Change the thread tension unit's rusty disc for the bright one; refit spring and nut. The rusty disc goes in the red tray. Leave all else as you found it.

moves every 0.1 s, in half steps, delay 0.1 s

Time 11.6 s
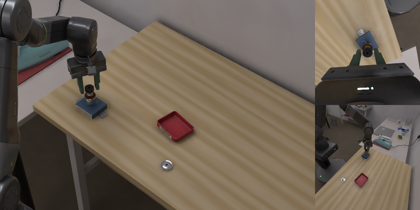C546 R447794553500600500402500482040e414676489

R501498497500622500500
R499498498500622500500
R499500498500622500500
R499500498500620500500
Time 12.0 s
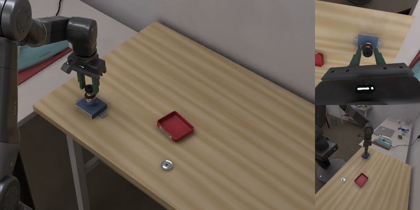C546 R447794553500600500425500566040e414676489

R499498498500620500500
R499498498500622500500
R499498498500622500500
R499498498500622500500
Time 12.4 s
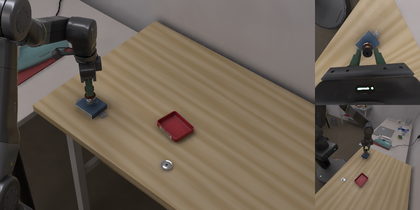C546 R447794553500600500504500600040e414676489

R499498498500622500500
R499498498500622500500
R501500497500614500460
R501500497502572499500
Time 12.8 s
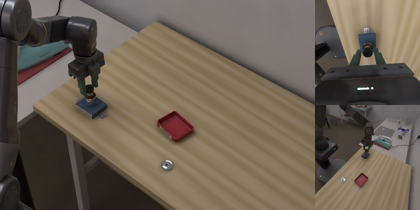C546 R447794553500600499584500555040e414676489

R499498498502526499500
R499498498500504500500
hold
hold
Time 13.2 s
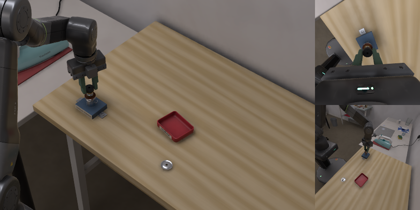C546 R447794553500600500586500551029e414676489

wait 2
R499498498500450500500
R499498498500400500500
R499498498500380500500
R499498498500380500500
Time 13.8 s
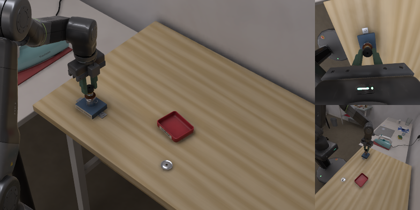C546 R447794553500600500545500589029e414676489

R499498498500378500500
R499498496500378500500
R499498496500378500500
R499498496500378500500
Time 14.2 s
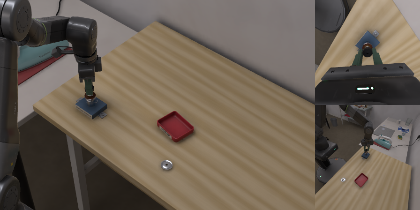C546 R447794553500600500458500591029e414676489

R499498496500378500500
R499498496500378500500
R499498496500378500500
R499498496500378500500
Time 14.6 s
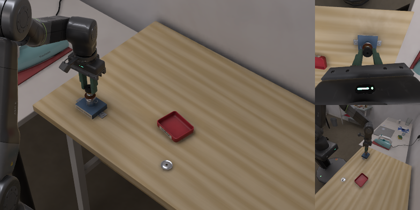C546 R447794553500600500406500535029e414676489

R499498496500378500500
R499498496500378500500
R499498496500378500500
R499498496500378500500
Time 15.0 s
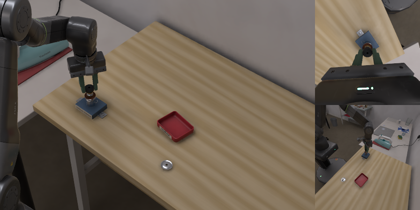C546 R447794553500600500414500448029e414676489

R499498496500378500500
R499498496500378500500
R499498498500378500500
R499498498500378500500
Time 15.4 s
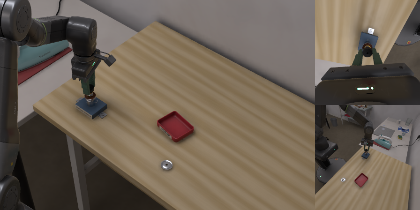C546 R447794553500600500487500401029e414676489

R499498498500378500500
R499498498500386500511
R499498498500428500500
R499498498500474500500
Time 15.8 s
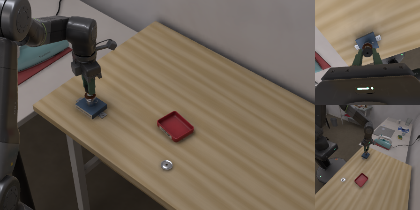C546 R447794553500600500565500424029e414676489

hold
hold
hold
R501498497500550500500
R501500496500600500500
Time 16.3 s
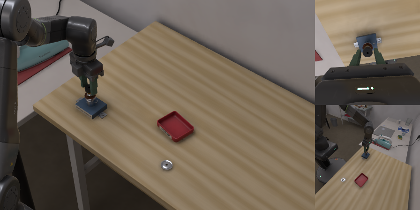C546 R447794553500600500565500424040e414676489

R501500496500620500500
R499500498500620500500
R500498500500622500500
R499498498500622500500
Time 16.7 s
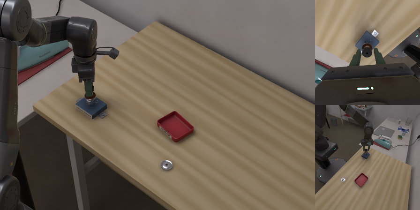C546 R447794553500600500484500401040e414676489

R499498498500622500500
R499498498500622500500
R499498498500622500500
R501498497500622500500
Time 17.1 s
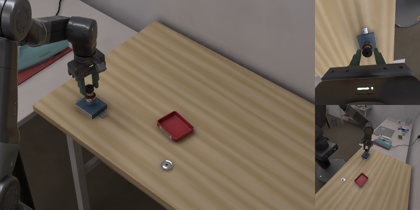C546 R447794553500600500413500451040e414676489

R501500497500622500500
R499500498500622500500
R499498498500622500500
R499498498500620500500
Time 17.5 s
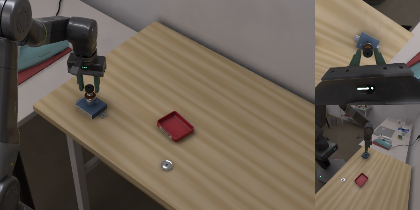C546 R447794553500600500407500538040e414676489

R499498498500620500500
R499498498500622500500
R499498498500622500500
R499498498500622500500
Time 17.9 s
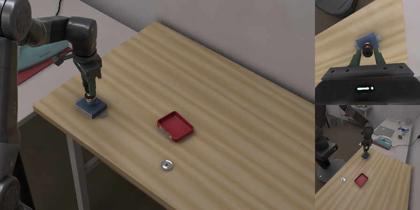C546 R447794553500600500471500596040e414676489

R499500498500622500500
R499500498500622500500
R501498497500622500500
R501498497500614500460
